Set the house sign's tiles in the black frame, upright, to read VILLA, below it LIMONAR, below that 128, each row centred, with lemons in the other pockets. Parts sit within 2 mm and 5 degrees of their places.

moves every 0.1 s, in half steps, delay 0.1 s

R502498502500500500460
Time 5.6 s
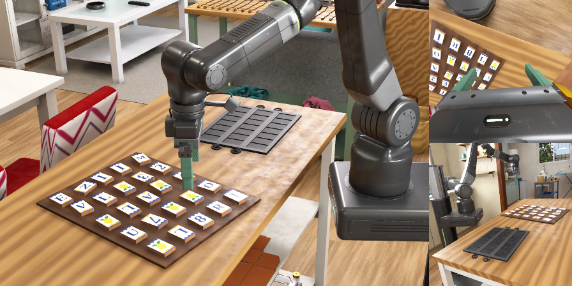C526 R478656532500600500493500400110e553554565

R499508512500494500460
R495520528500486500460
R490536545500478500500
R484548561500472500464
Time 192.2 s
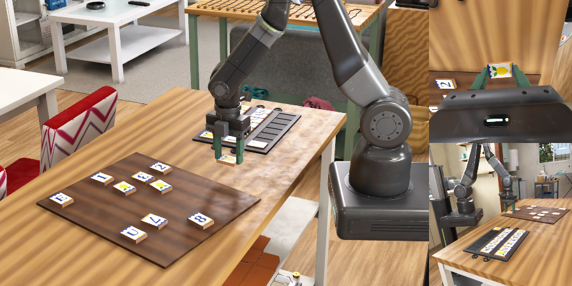C526 R500697629500600499586499448054e538558602

R547498597502496500500
R547498599
R547500599500498500500
R545500597500496500500
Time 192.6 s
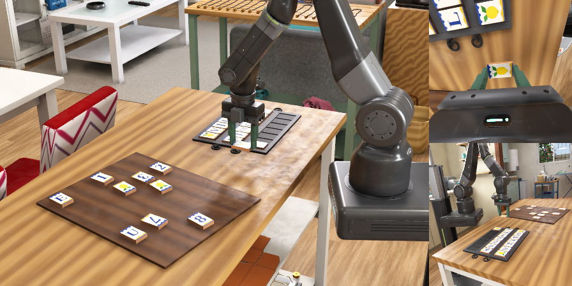C526 R511697651500600499587500451054e542559615

R545502593500496498500
R544504589500496498500
R536510580500496500500
R532518567498496500500
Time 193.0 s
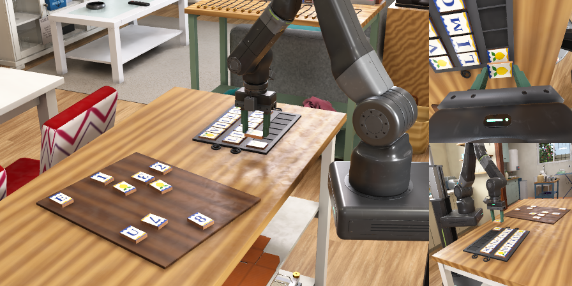C526 R520698671500600498588499453054e546561628

R525524551
R519526536498498500500
R512520521498498500500
R507512511498498500500
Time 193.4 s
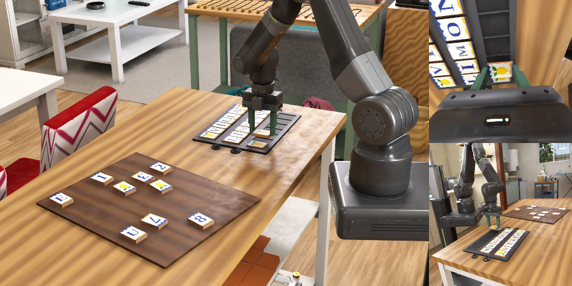C526 R525704681500600496589498455054e545566638

R504506502
R502502498498500500500
R500500498
hold
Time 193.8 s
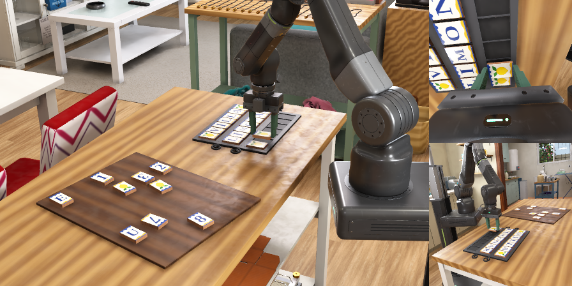C526 R526705682501600495590497456054e545568641

hold
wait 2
R501498494
hold
hold
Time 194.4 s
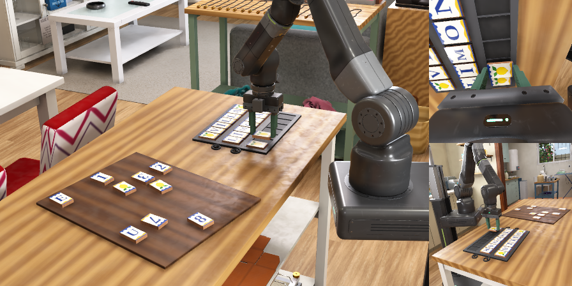C526 R526705682501600495590497456054e545568641

hold
R500510500
R500520500502500500500
R500518502
R500508502504500500500
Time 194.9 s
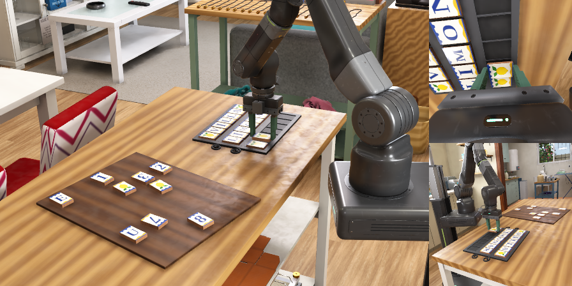C526 R526708682501600495590497456054e543569642

R500504500506500501500
R500502496508500501500
hold
hold
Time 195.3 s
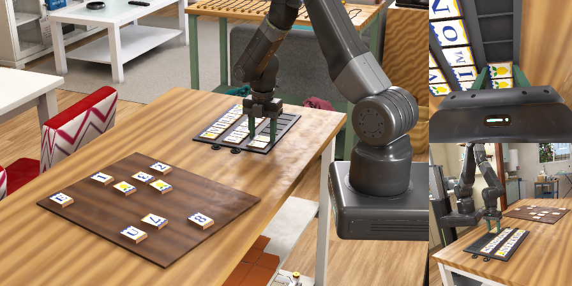C526 R525709682500600499590499456054e542569641

hold
R502500498502500500510
R502500498502500500509
hold
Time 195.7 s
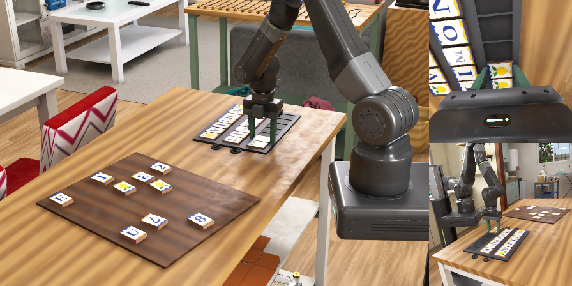C526 R525709682500600500590500456054e542569641

hold
hold
R500498498
R500490498
R502476500
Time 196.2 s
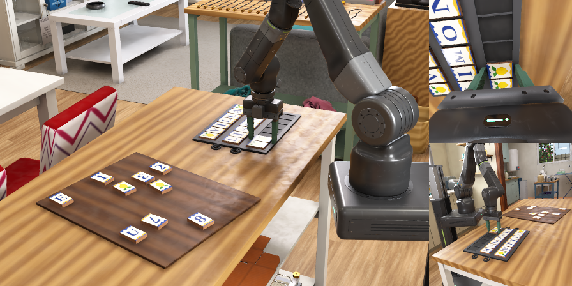C526 R525710682500600500590500456063e542569641

R494464495
R479460486500502500500
R460462476
R443468468500502500500
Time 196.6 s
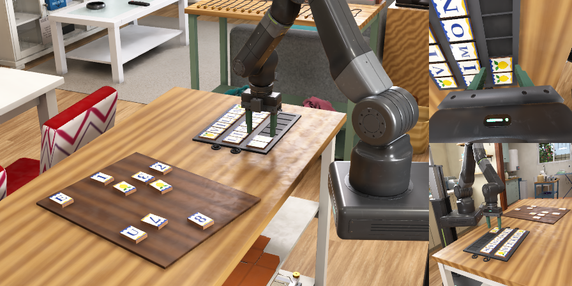C526 R523703681500600500589500455063e545566637

R425476461500504500500
R416486456
R410492451498504500500
R408496449
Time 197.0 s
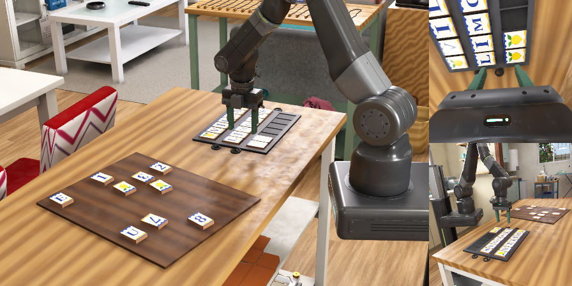C526 R508698673501600501589500454063e540564629

R408498451500502502500
R408498451500504502500
R408498451
R408498451500502502500
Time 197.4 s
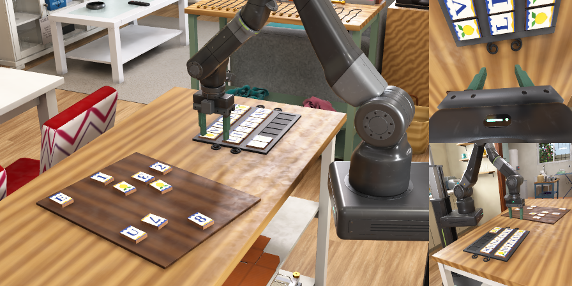C526 R487697663501600500587499451063e530568622

R410500451500504502500
R410498451
R410498451500502500500
R410498451500504500500
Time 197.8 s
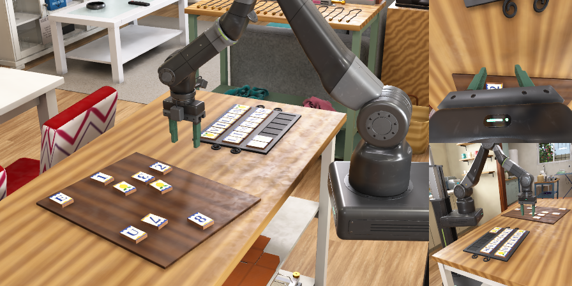C526 R466697652500600500586500449063e521573616

R408500451
R408498451500502502500
R410498451500502502500
R410498451500504502500
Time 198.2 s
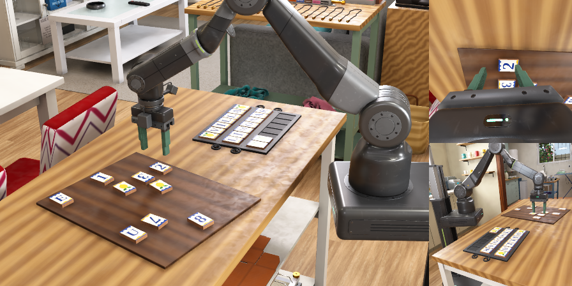C526 R446697642501600500585500447063e511581610

R412502453
R416504456500502500500
R426510459500504500500
R437516466
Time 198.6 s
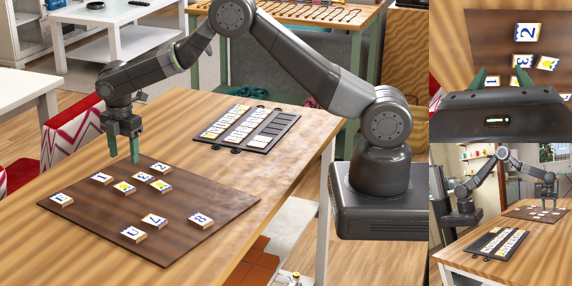C526 R426698631501600500584499445063e501593604

R452518473500502502500
R466518483500502502500
R479516488
R491512493500502502500
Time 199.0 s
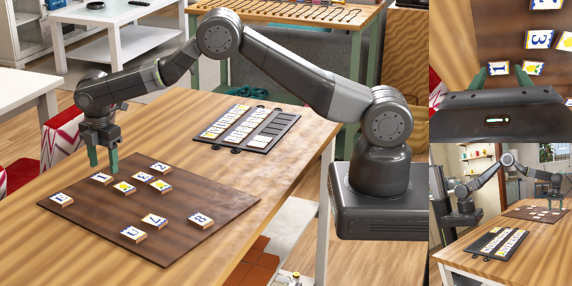C526 R414702625501600500583500444063e495604601

R496504498
hold
R502500500
hold
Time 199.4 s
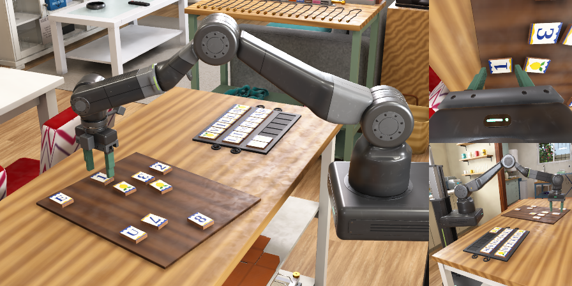C526 R413704624500600500582500443063e494606601

hold
hold
hold
R502498502
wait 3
R504510498
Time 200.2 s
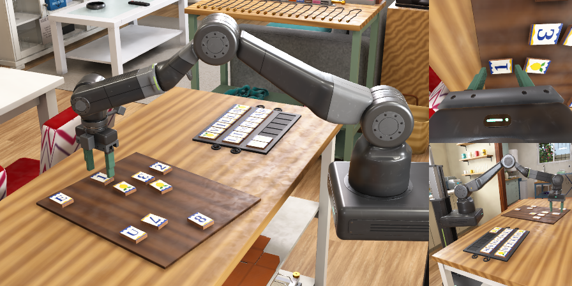C526 R413704625500600500582500443063e494606601

R504522498
R502522498
R500512500
R502504500500500500500
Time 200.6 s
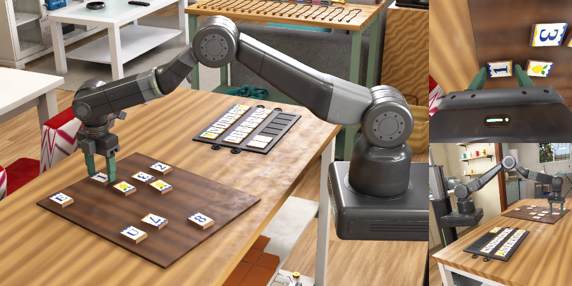C526 R413708625500600500582500443063e493608601

hold
hold
hold
R500498500500500500478
hold
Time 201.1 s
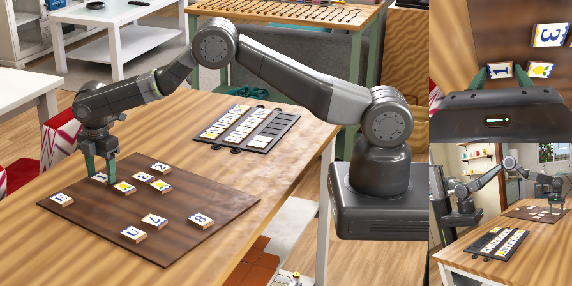C526 R413709625500600500582500443063e493608601

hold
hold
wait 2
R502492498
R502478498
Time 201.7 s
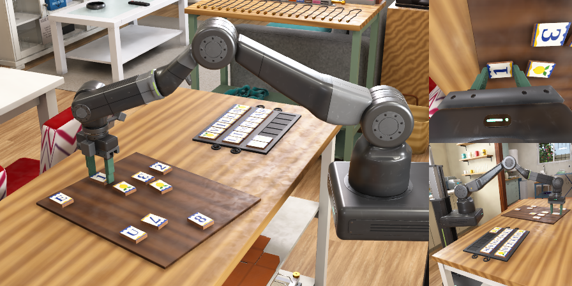C526 R413708625500600500582500443054e492608601

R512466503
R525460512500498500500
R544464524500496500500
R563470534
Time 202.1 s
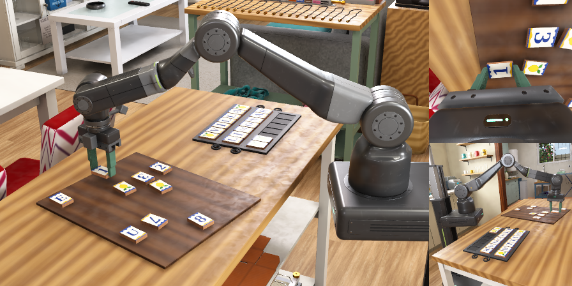C526 R415703626500600500582500443055e495603601

R578478544500498500500
R590484551500496500500
R597492554
R599496556500498500500
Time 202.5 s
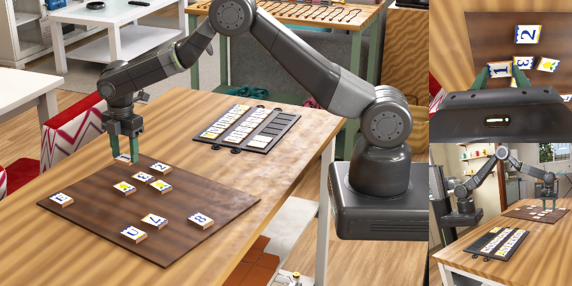C526 R431698635500600500584500445054e504589606

R597498556500496498500
R597498554
R597498554500498500500
R599496554500496500500
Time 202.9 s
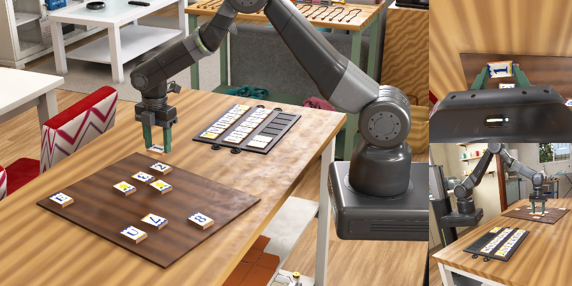C526 R453698647500600500585500447054e515579613

R599498554
R597498554
R597498556500496498500
R597498556
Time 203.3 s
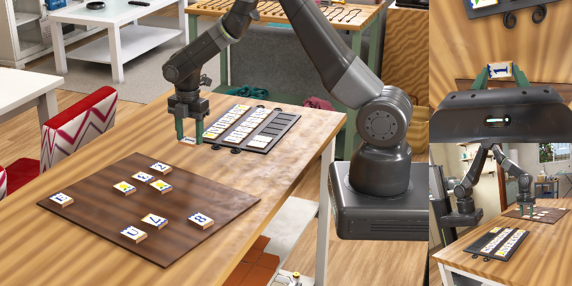C526 R474698659500600499586500449054e525572620

R597498554502498500500
R597498554502496500500
R597498554
R597498554500498500500
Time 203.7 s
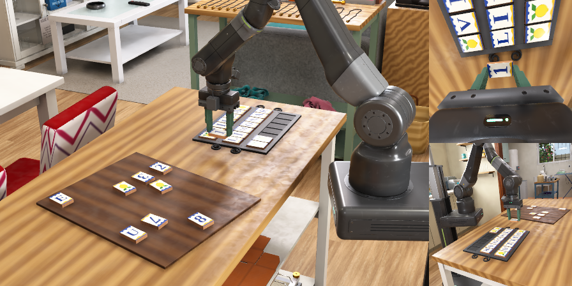C526 R496698672500600500587500452054e535567628

R596500551500498500500
R590504549498496498500
R580512542498496498500
R569520535498498500500
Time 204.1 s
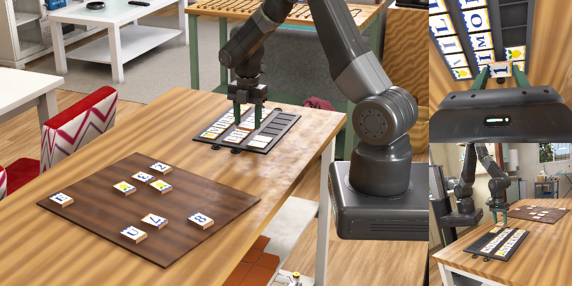C526 R516698684500600499589499453054e544565636

R554522527498498500500
R538524518498498498500
R525522510498498498500
R514514505498498500500
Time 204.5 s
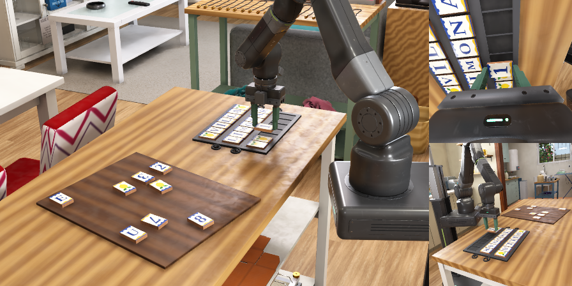C526 R528703690500600497589498455054e547568643

R506506501
hold
hold
hold
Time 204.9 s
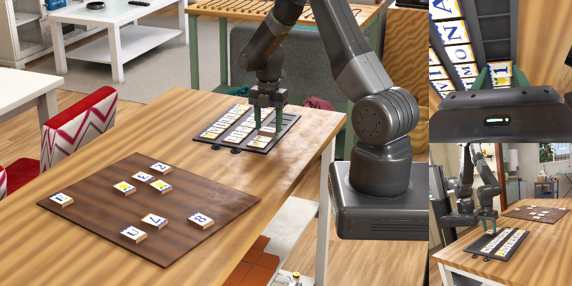C526 R530705691501600496590498456054e547569646

hold
hold
R498500498
hold
R500498498
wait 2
R502508498
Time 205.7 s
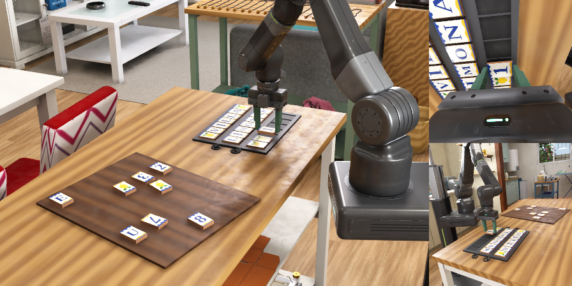C526 R530705691501600496590498456054e547569646

R502518498
R500516502
R500506502502500498500
R500504500506500501500
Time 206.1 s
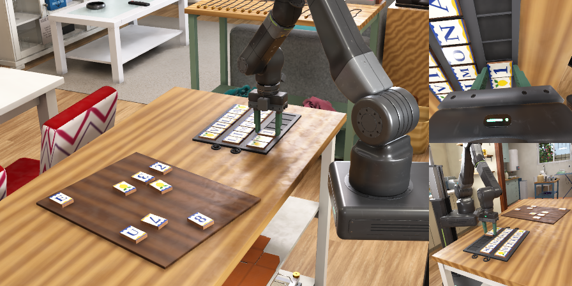C526 R530708691501600496590497456054e546571647

R500502498510500501500
R502500498
R502500498
R502500498
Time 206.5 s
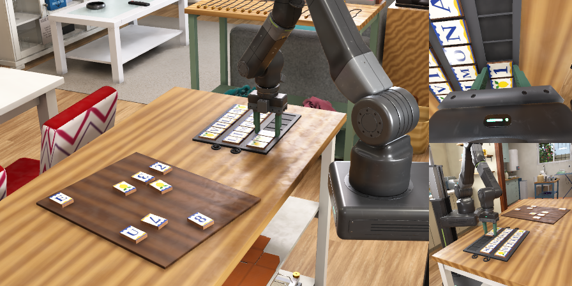C526 R530709691501600500590499456054e545571646

hold
R502500498500500500510
R502500498500500500509
hold
hold
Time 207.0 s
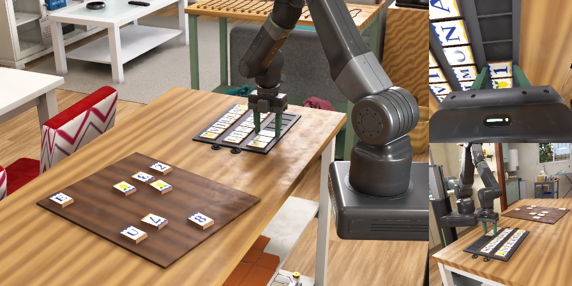C526 R530709691501600500590499456064e545571646

R500496498
R500484498
R498470498
R489462489500502500500
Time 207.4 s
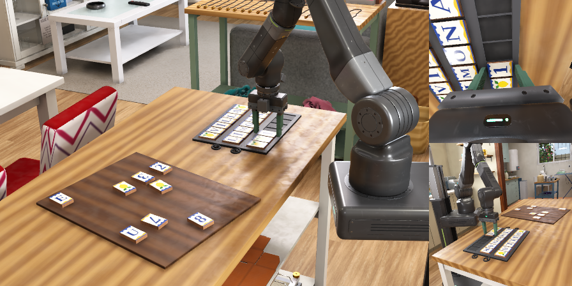C526 R530708691501600500590499456063e546570646

R472462479500504500500
R453466465500506500500
R436474454500506502500
R423482446500506502500
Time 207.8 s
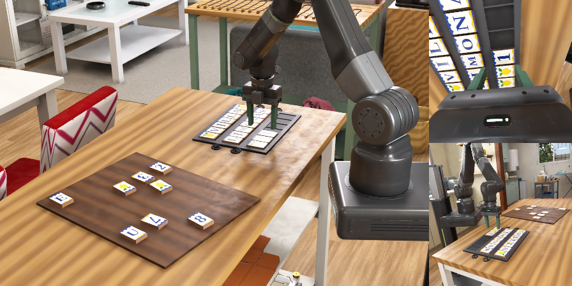C526 R524700687501600500588499453063e546566639

R415488442500506500500
R412494437500504500500
R412498435500504502500
R414498437500506502500
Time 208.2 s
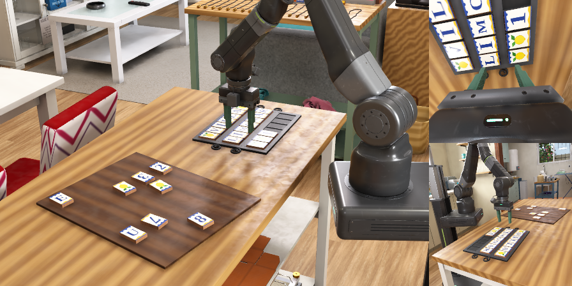C526 R505698675501600500586499450063e539565629

R414498437
R412498437498504500500
R414500437498506502500
R414500437500506502500
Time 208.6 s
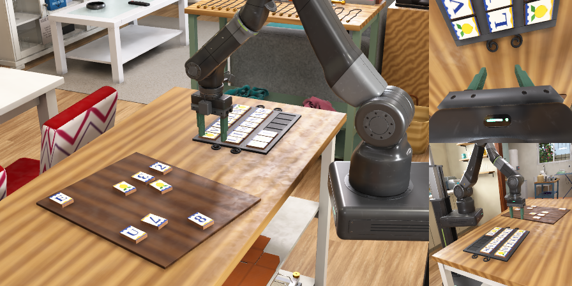C526 R486697661501600500584499447063e530568621

R414500437500506500500
R417500442
R425506447500504502500
R434512453500506502500
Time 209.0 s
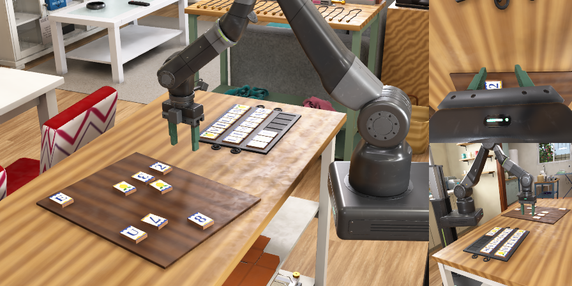C526 R466698648501600500582499443063e521573614

R446518461500506502500
R461520470500504502500
R474518479500504500500
R485514489
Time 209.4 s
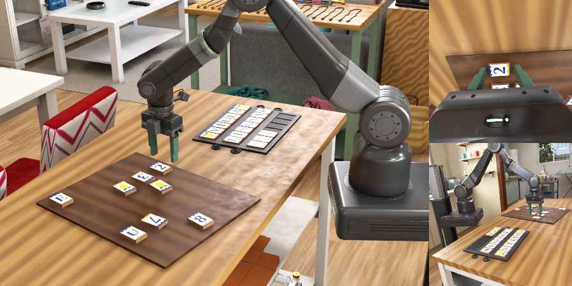C526 R454702639500600500580500440063e514579609

R494508495
R500502498
hold
hold
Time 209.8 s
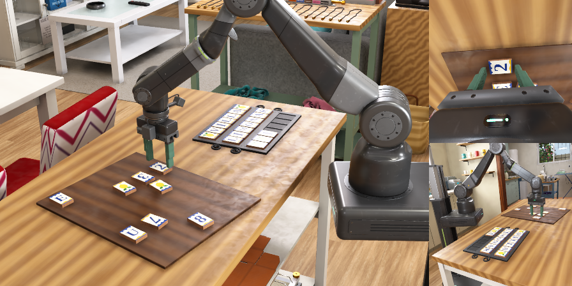C526 R452704638501600500579500439063e511581608

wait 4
R504510500
R504522500
R502522500
R500514500
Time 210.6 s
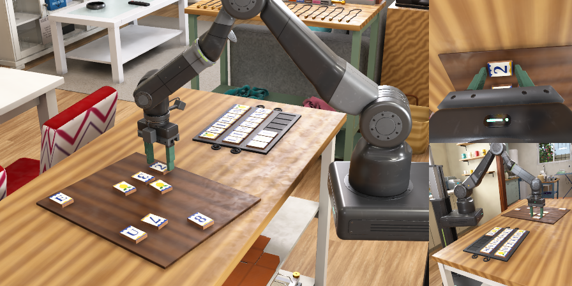C526 R452707638501600500579500439063e510582609

hold
hold
R502498498
hold
R502498498500502502478
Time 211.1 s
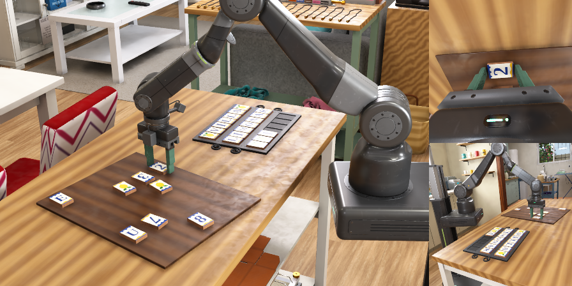C526 R452709638501600500579500439063e509583609

R502498500
R502498500500500500500
hold
hold
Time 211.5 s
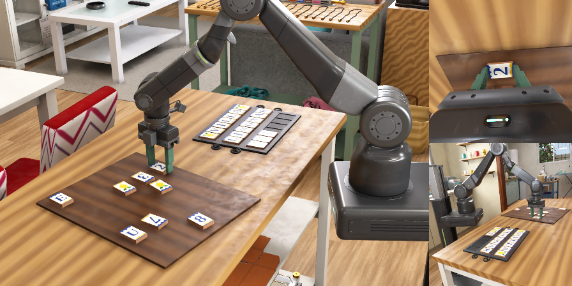C526 R452708638500600500579500439054e510583609

R502486498
R504472500
R515464509500498500500
R528462521500496500500
R545466534500496500500
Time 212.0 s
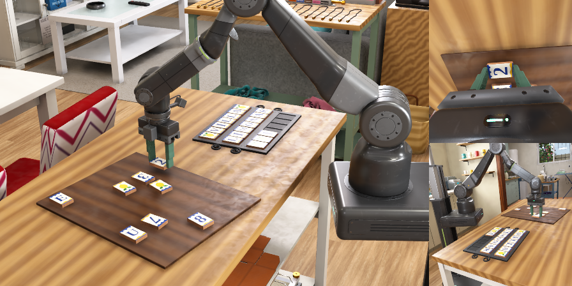C526 R453704639500600500579500439054e512580609

R560474544500494500500
R575482553500494500500
R583488560500496500500
R584494564500496500500
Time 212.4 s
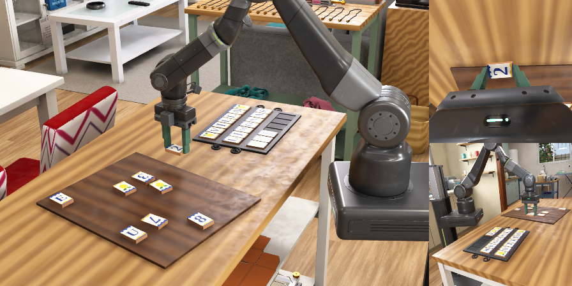C526 R465698648500600500582500442054e521573614

R584498562500496498500
R584498562500494498500
R584498562
R586498563502496500500
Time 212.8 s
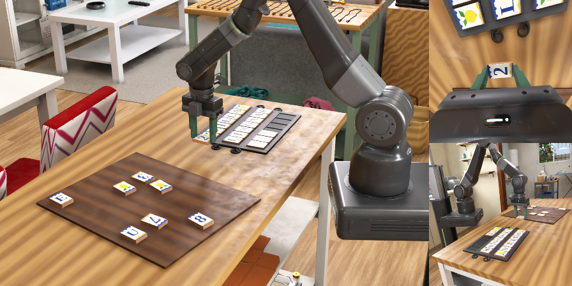C526 R484698662500600499584499445054e529569622

R586498563502494500500
R585498560
R585498560500496500500
R584498562500494498500
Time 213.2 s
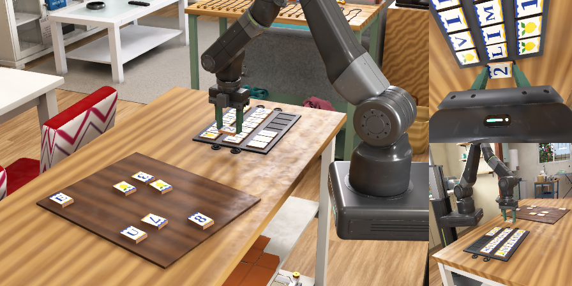C526 R502698676500600500585500448054e538567631

R584498562
R581502558500496500500
R575508553500494500500
R564516544498494498500
